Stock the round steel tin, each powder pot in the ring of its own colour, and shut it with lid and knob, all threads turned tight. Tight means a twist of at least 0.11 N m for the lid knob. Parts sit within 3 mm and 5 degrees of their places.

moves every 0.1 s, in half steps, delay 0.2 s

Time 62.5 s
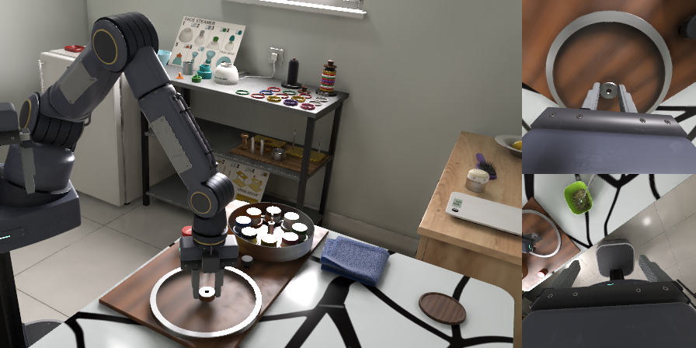C524 R405582391500600500416500446110e327517399 L483655435500600500598500522033e440534454

L500422504
L504396515
L518400540
L538426575e492470553
L553462603e512490550
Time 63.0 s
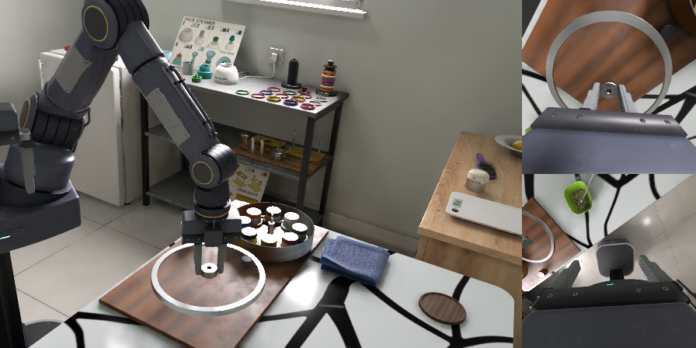C524 R405582391500600500416500446110e327517399 L484638437500600500598500522033e434526460

L558484611e527502547
L557496613e533510542
L557496613
L557496615
L557496613
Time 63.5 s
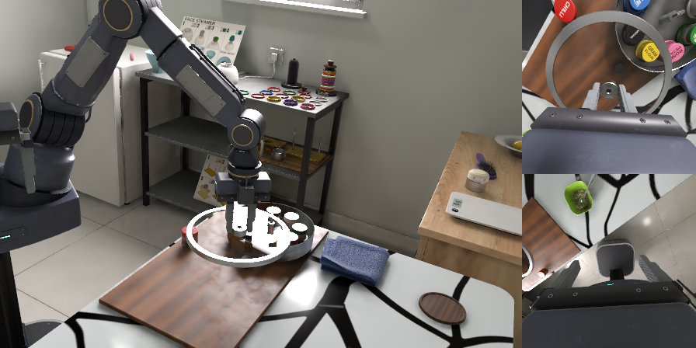C524 R405582391500600500416500446110e327517399 L498631464500600500598500522033e437522474

L555500613
L554506609
L546514592
L529524560
L513522530
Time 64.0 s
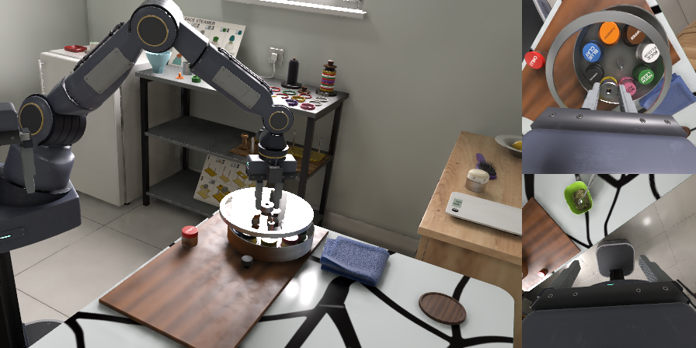C524 R405582391500600500416500446110e327517399 L514632493500600500598500522033e447529484

L503512512
hold
hold
hold
L498496500
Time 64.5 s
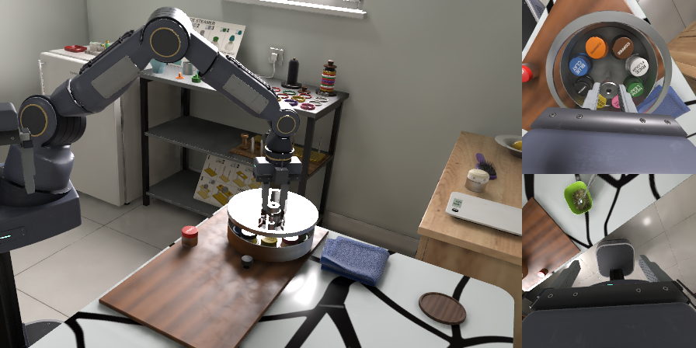C524 R405582391500600500416500446110e327517399 L517636499500600500598500522033e452534487

hold
hold
L498496500
hold
hold
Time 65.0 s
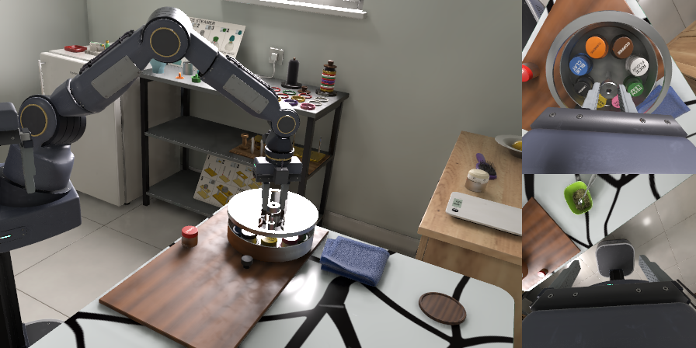C524 R405582391500600500416500446110e327517399 L517636499500600500598500522033e452534487

hold
L496500500
L496506502
L496508502
L498508502
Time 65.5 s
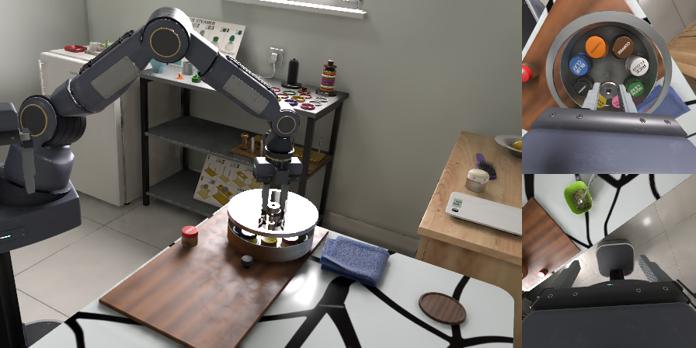C524 R405582391500600500416500446110e327517399 L517637499500600500598500522033e452534487

L498508500
L498508500
L498508500
L498508500
L498508502
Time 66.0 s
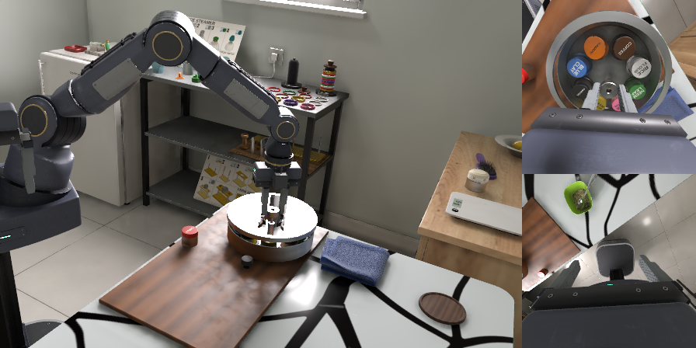C524 R405582391500600500416500446110e327517399 L517640499500600500598500522033e453536487

L496508502
L496510502
L498508500
L498508500
L498508500
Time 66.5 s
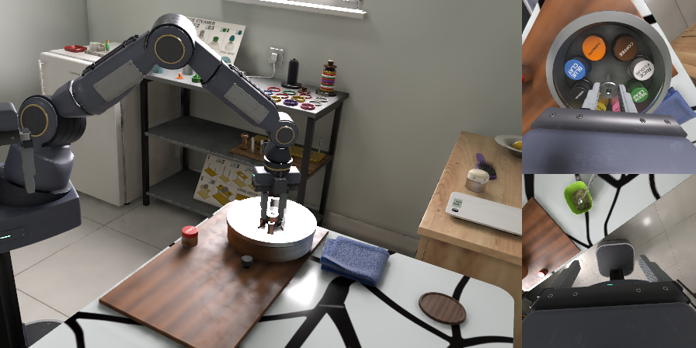C524 R405582391500600500416500446110e327517399 L516643499500600500598500522033e454537487

L498508502
L498504502
hold
hold
L496498500500500500510
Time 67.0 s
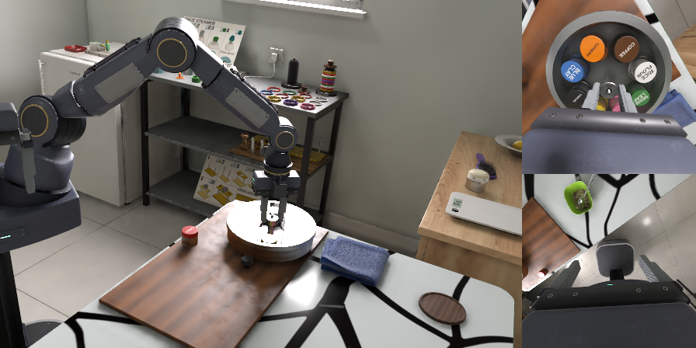C524 R405582391500600500416500446110e327517399 L517646499500600500598500522033e456539487

L498498500500500500507
hold
hold
L496496500
L494478495500490500500e491492489
